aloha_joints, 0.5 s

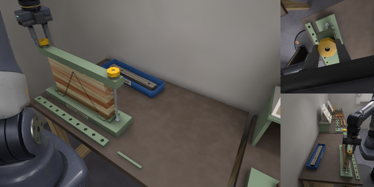R joints -50 29 72 0 79 -37, 365 366 1071, 1 0 -100, 100 -5 1, 38. Torso joints 499. Base. Camera 26 -363 1363, 64 45 -62, 58 -81 2
[-0.876, 0.502, 1.256, -0.005, 1.377, -0.639, 0.34, 0.499, 0.000, 0.000, 0.000]

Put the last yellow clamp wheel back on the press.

[-0.875, 0.495, 1.266, -0.005, 1.372, 0.538, 0.01, 0.499, 0.000, 0.000, 0.000]
